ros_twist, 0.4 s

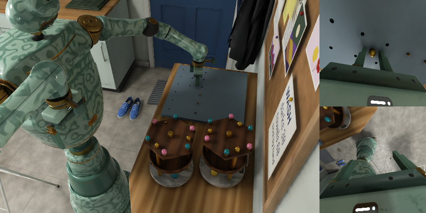R 273 -200 419, 0 0 -100, 0 -100 0, 110. L 423 592 31, 0 0 -100, 31 -95 0, 36. Base. Camera 744 -541 1016, -32 63 -71, 91 41 -5

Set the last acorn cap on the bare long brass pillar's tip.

right_twist: {linear: {x: 0.000, y: 0.000, z: 0.000}, angular: {x: 0.00, y: 0.00, z: 0.00}}
right_gripper: {position: 0.110}
left_twist: {linear: {x: 0.000, y: -0.001, z: 0.002}, angular: {x: 0.00, y: 0.00, z: 0.00}}
left_gripper: {position: 0.000}
cmd_vel: {linear: {x: 0.000, y: 0.000}, angular: {z: 0.000}}
